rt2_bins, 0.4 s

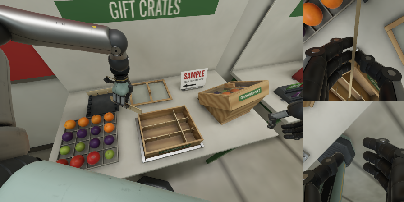R 426 -425 203, -1 0 -100, -26 -97 0, 30, tips 0 -24 144, 23 23 146, 0 23 146, -23 23 146. L 475 228 139, -9 6 -99, 96 -26 -10, 0, tips 0 9 145, 23 -7 147, 0 -8 146, -23 -8 147. Base. Camera 130 14 608, 63 13 -77, 20 -98 0

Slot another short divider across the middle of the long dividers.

0 128 128 128 128 128 128 195 128 128 128 128 128 128 128 128 128 128 128 128 115 69 128 131 129 74 254 128 128 128 128 128 128 128 128 128 128 128 128 128 128 128
